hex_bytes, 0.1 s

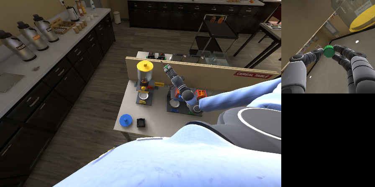R 220 520 587, -38 -8 92, -57 -76 -30, 25, tips 0 -23 176, 15 25 178, -15 23 177. Base. Head -15 56. Camera 928, 0 83 56, 100 1 0

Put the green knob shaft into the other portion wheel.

8057EA7D08227EC804EEF800800800800800800800800800800800800800800
